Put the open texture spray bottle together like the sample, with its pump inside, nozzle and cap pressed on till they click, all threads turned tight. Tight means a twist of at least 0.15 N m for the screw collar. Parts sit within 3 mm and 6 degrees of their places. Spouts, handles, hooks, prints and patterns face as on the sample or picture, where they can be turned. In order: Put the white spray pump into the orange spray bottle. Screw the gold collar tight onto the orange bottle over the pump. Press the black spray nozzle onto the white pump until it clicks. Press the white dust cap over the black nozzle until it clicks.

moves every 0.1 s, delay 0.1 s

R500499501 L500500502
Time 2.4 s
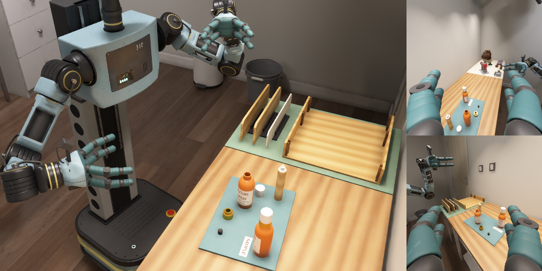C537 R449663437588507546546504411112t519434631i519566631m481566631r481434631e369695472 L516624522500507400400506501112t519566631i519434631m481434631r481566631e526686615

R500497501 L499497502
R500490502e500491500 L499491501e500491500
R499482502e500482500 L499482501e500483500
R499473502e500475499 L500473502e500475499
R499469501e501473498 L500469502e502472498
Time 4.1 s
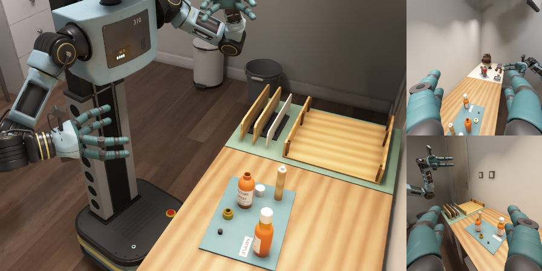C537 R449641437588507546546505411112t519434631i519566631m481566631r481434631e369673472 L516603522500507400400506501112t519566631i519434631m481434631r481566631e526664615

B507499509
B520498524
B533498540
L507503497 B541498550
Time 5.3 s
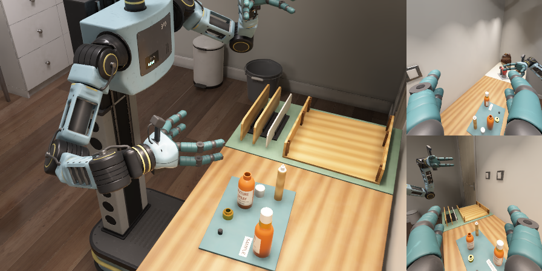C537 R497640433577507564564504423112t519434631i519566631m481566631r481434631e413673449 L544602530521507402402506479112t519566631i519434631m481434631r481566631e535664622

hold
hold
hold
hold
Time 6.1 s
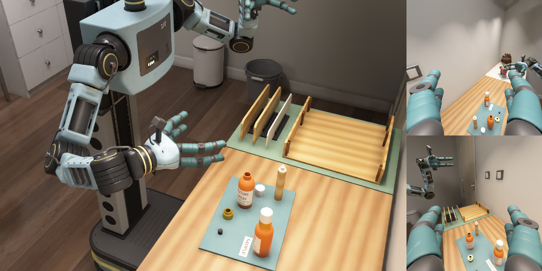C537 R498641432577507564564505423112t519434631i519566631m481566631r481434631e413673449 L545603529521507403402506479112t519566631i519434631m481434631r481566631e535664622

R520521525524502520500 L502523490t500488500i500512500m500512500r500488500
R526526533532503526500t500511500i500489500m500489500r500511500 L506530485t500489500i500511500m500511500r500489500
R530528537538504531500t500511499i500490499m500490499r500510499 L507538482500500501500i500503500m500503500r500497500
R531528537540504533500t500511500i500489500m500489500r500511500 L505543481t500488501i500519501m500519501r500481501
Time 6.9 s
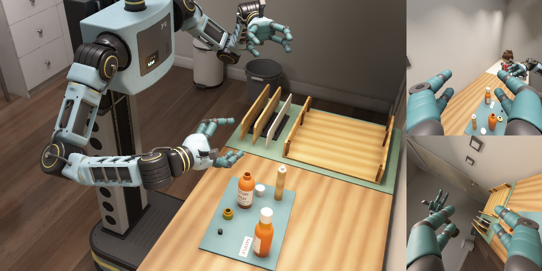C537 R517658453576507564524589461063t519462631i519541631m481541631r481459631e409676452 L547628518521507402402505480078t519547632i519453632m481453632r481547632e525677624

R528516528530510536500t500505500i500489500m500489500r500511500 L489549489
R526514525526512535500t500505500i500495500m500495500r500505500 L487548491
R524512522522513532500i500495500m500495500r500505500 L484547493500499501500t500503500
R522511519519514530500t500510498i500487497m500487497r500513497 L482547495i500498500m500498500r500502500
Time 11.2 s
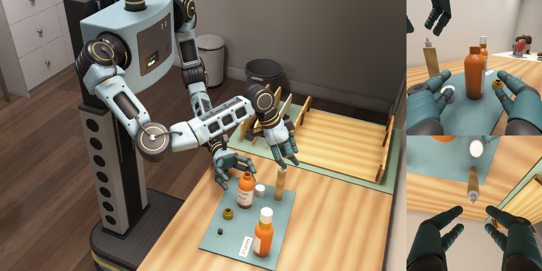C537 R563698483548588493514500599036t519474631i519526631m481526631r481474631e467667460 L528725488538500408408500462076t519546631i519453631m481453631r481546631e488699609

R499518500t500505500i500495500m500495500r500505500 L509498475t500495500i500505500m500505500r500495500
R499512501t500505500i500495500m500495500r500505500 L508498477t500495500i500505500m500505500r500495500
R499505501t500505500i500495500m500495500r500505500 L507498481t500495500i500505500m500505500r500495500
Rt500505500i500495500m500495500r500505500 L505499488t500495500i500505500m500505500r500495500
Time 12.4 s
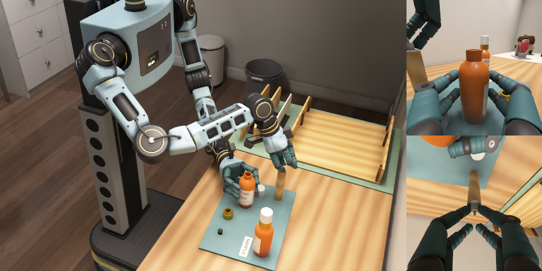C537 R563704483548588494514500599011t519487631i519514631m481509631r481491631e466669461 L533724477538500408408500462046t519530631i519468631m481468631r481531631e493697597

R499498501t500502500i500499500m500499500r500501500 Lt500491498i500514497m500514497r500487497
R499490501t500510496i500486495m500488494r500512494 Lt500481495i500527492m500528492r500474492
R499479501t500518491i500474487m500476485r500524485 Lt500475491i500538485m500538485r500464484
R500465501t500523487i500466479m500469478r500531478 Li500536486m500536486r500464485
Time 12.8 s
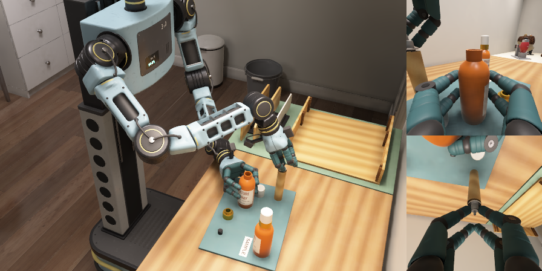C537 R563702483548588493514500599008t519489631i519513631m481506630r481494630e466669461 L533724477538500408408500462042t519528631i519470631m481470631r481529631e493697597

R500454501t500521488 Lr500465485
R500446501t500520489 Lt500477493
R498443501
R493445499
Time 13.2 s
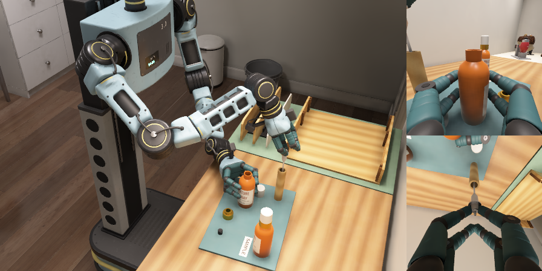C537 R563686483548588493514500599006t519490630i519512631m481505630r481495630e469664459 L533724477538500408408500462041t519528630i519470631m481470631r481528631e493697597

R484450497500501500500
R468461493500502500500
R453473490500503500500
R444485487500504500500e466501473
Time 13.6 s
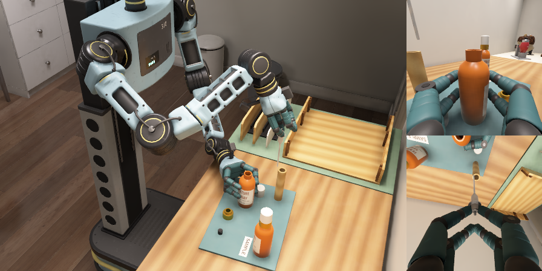C537 R556670481548587493515500599006t519490630i519512631m481505630r481495630e470658456 L533724477538500408408500462041t519528630i519470631m481470631r481528631e493697597

R444494487500504501500e462498472
R456504490500503501500e466499478
R471510494500502501500
R485511498
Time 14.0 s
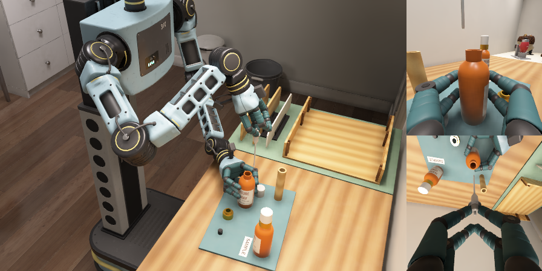C537 R538668476548587491519500598006t519490630i519512631m481505630r481495630e458658447 L532724477538500408408500462041t519528630i519470631m481470631r481528631e493697597

R494508500
R498505501
hold
hold
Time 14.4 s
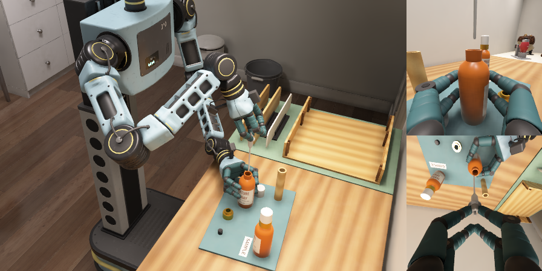C537 R536671476548587491520500598006t519490630i519512631m481505630r481495630e453659445 L533724477538500408408500462041t519528630i519470631m481470631r481528631e493697597

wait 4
R499500502
hold
hold
hold
R501506502501500501500
R502514503501500502500
R501524503501500502500
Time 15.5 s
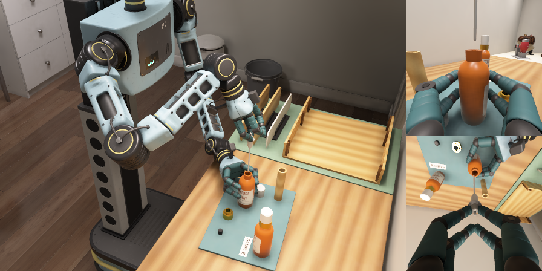C537 R536672476547588491520500598006t519490630i519512631m481505630r481495630e453660445 L533724477538500408408500462041t519528630i519470631m481470631r481528631e493697597

R500532502
R499539501
R499543501
R499541501
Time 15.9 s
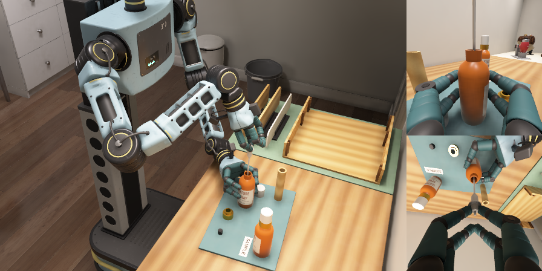C537 R537682476545589492520499598006t519490630i519512631m481505630r481495630e451663446 L533724477538500408408500462041t519528630i519470631m481470631r481528631e493697597

R499536501
R499530501
R499525502
R499521501
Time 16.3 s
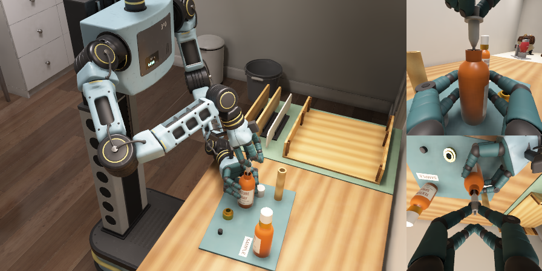C537 R537696476545589492520499598006t519490630i519512631m481505630r481495630e446668447 L533724477538500408408500462041t519528630i519470631m481470631r481528631e493697597

R499518501t500519490i500467478
R499511501
hold
hold
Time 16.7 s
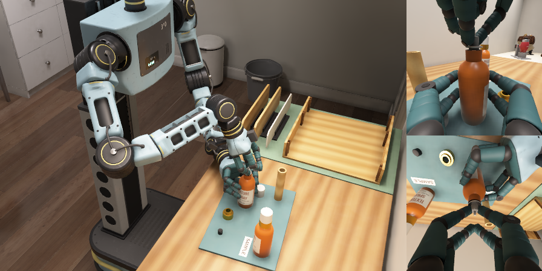C537 R536703476546589492520499598006t519490630i519512630m481505630r481495630e444670448 L533724477538500408408500462041t519528630i519470631m481470631r481528631e493697597

hold
R500501502
R500502502
hold
hold
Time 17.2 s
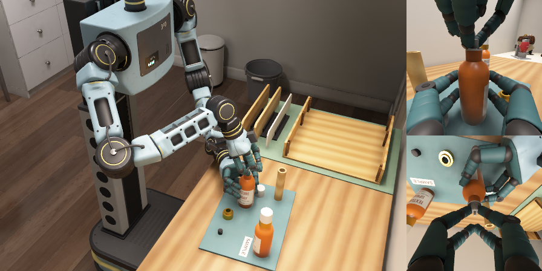C537 R536703477546589492520499598006t519490630i519512630m481505630r481495630e444670448 L533724477538500408408500462041t519528630i519470631m481470631r481528631e493697597

Rt500515493i500474486m500477486r500523486
Rt500505498i500491496m500492496r500508496
Rt500499500i500501500m500501500r500499500
Rt500497500i500503500m500503500r500497500
Rt500495500i500505500m500505500r500495500
Rt500482500i500517500m500519500r500481500
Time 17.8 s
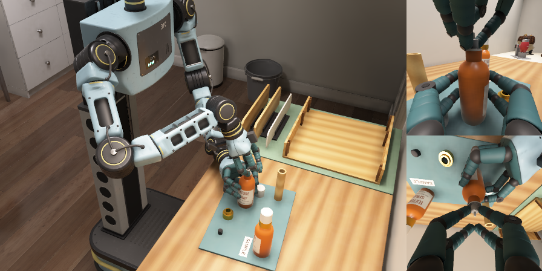C537 R537704477545589492520499598011t518487630i519515630m481508630r481492630e444670448 L533724477538500408408500462041t519528630i519470631m481470631r481528631e493697597

R499499501t500476500i500523500m500522501r500478501
Rt500485500i500516500
Rt500496500i500505500
Ri500498500
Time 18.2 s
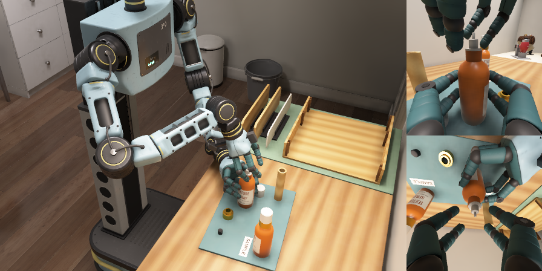C537 R536704477546589492520499598051t518467630i519533631m481527631r481473631e444670448 L533724477538500408408500462041t519528630i519470631m481470631r481528631e493697597

Rm500502500r500498500
hold
R500497501
R499489501
R498481500499498501500
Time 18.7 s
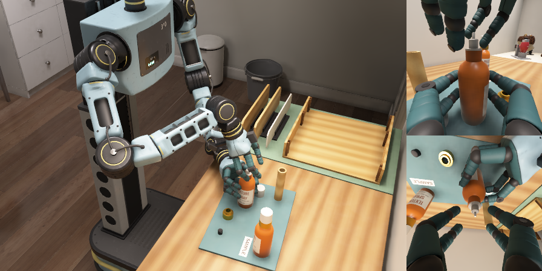C537 R536703477546589492520499598046t518469631i519531631m481530631r481470631e444670448 L533724477538500408408500462041t519528630i519470631m481470631r481528631e493697597

R490478494495487506500
R481482488491474513500
R474493483488462518500
R473505481487454521500
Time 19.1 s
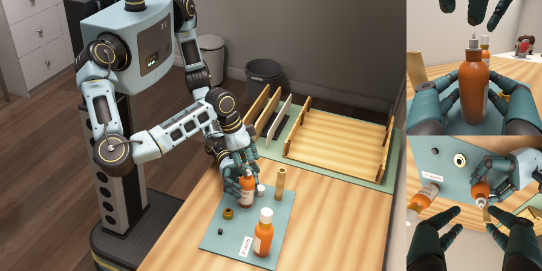C537 R532697474539592493500507600046t518469631i519531631m481530631r481470631e445666445 L533724477538500408408500462041t519528630i519470631m481470631r481528631e493697597

R475516483489450521500
R479523485491449521500
R482531488494448521500
R486538489497450519500
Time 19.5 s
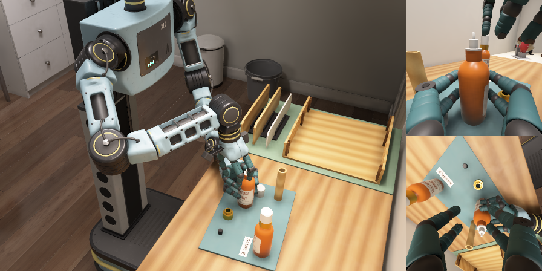C537 R523703467517599498441512580046t518469631i519531631m481530631r481470631e443660442 L533724477538500408408500462041t519528630i519470631m481470631r481528631e493697597

R488547492499462514500
R490552494500477509500
R493548497500490504500
R496538499
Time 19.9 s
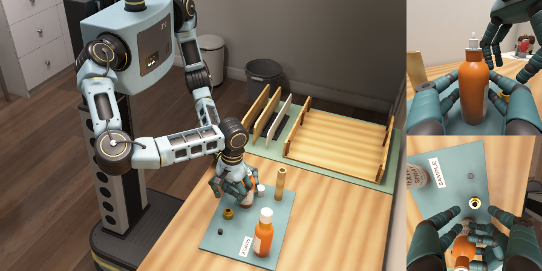C537 R519720464500600500412500547046t518469631i519531631m481530631r481470631e445662443 L533724477538500408408500462041t519528630i519470631m481470631r481528631e493697597

R498523501
R499512501
R500504501
R500501501
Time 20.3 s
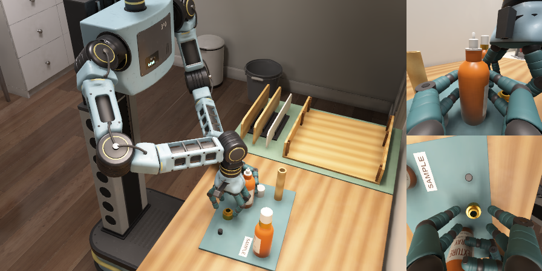C537 R519729464500600500411500546046t518469631i519531631m481530631r481470631e445665445 L533724477538500408408500462041t519528630i519470631m481470631r481528631e493697597

hold
hold
R500507500t500504500i500495500m500495500r500505500
R500515500
R500520500t500504500m500495500r500505500
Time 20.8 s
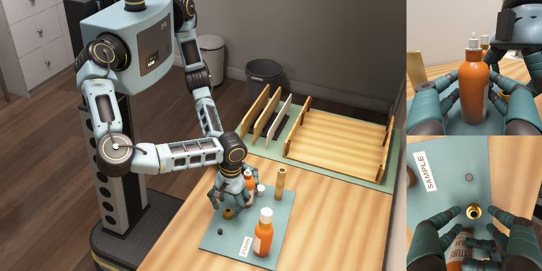C537 R519729464500600500411500546044t518470631i519530631m481529631r481470631e445665445 L533724477538500408408500462041t519528630i519470631m481470631r481528631e493697597

R500519500t500504500i500495500m500495500r500505500
R499513500t500504500i500495500m500495500r500505500
Rt500504500m500495500r500505500
Rt500504500i500495500m500495500r500505500
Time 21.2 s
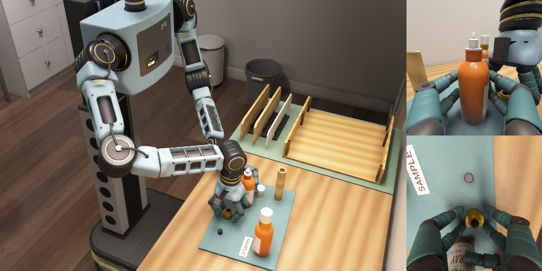C537 R519736463500600500411500546033t518475631i519524631m481523631r481477631e446667447 L533724477538500408408500462041t519528630i519470631m481470631r481528631e493697597

Rt500504500i500496500m500495500r500505500
Rt500504500i500496500m500495500r500505500 Lt500478493m500536485r500466486
Rt500504500i500496500m500495500r500505500
Rt500504500i500496500m500495500r500505500
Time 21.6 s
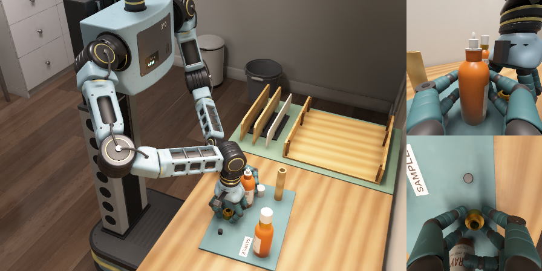C537 R519737463500600500411500546024t518480631i519520631m481518631r481482631e445667447 L533724477538500408408500462041t519528630i519470631m481470631r481528631e493697597

Rt500504500i500496500m500495500r500505500
Rt500504500i500496500m500495500r500505500
Rt500504500i500496500m500495500r500505500
Rt500499500i500501500m500494500r500501500
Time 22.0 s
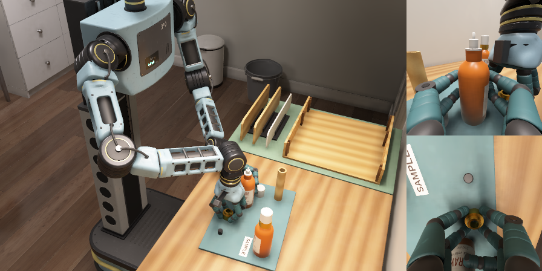C537 R519737463500600500411500546015t518485631i519516631m481513631r481487631e445667447 L533724477538500408408500462041t519528630i519470631m481470631r481528631e493697597

Ri500501500m500494499
Rm500493499
R500498501t500503499i500496499m500496498r500505498
R500490502t500507498i500491497m500493497r500511496
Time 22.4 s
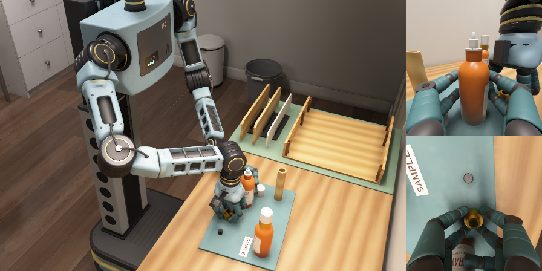C537 R519737463500600500411500546017t519483631i519516631m481509632r481487632e445667447 L533724477538500408408500462041t519528630i519470631m481470631r481528631e493697597

R500479501t500509497i500486495m500487493r500515494
R500465501i500489496m500488495r500511496
R501454502500498500500t500506498i500491496m500492496r500505498
R502448503500490500500i500490496
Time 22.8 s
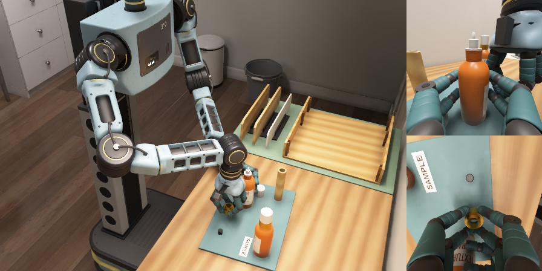C537 R519728463500600500411500546013t519485630i519514631m481505630r481493630e445665445 L533724477538500408408500462041t519528630i519470631m481470631r481528631e493697597

R504447505500479500500t499507497i500488495m500493496r500506497
R504454506500466500500t499508497i500487495m500492496r500507497
R504462506500455501500
R505469506500449501500
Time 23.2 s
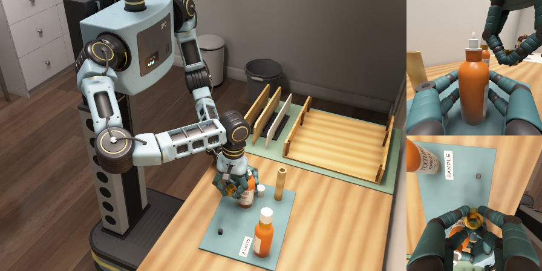C537 R520711465501600500402501519012t519486630i519514631m481505630r481493630e446659442 L533724477538500408408500462041t519528630i519470631m481470631r481528631e493697597

R506473507500447500500
R507475508500446500500
R507477508500446500500
R509478510500446500500
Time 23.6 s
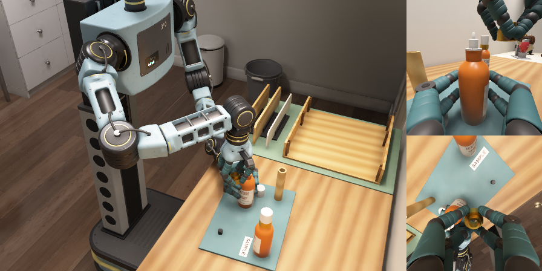C537 R522701467500600500411500455012t519486630i519514631m481505630r481493630e450655442 L533724477538500408408500462041t519528630i519470631m481470631r481528631e493697597

R510480512500446500500
R513483514500446500500
R515487516500447500500
R518495518500448500500
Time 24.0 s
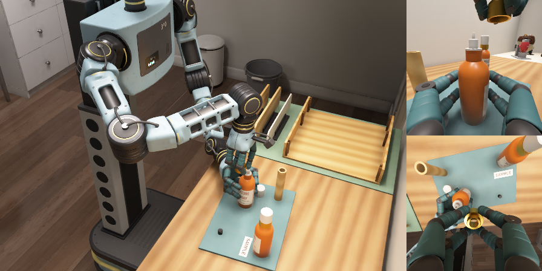C537 R527695471500600500458500409012t519486630i519514631m481505630r481493630e455651443 L533724477538500408408500462041t519528630i519470631m481470631r481528631e493697597

R518503519500451500500
R515510516500460500500m501493497
R509513511500471499500
R504512506500484499500
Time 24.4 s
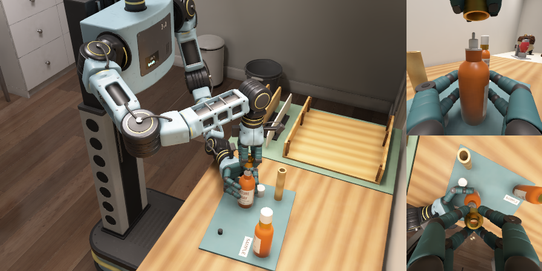C537 R533696477499600500512500401012t519486630i519514631m481505630r481493630e462650446 L533724477538500408408500462041t519528630i519470631m481470631r481528631e493697597

R500508502
R500504501t499506498i501491496m501497499r501502499
Ri501491496m501497499r501502499
Ri501491496m501497499r501502499
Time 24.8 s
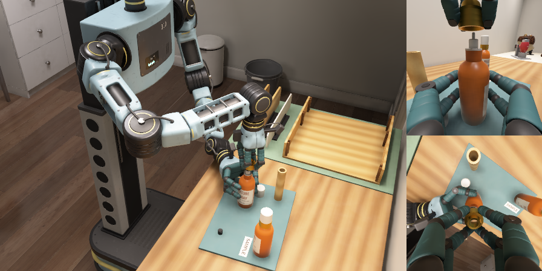C537 R533699477500600500522500402012t519485630i519514631m481506630r481493630e463650447 L533724477538500408408500462041t519528630i519470631m481470631r481528631e493697597

Ri501490496m501496498r501503499
hold
hold
R497505501
R496510501
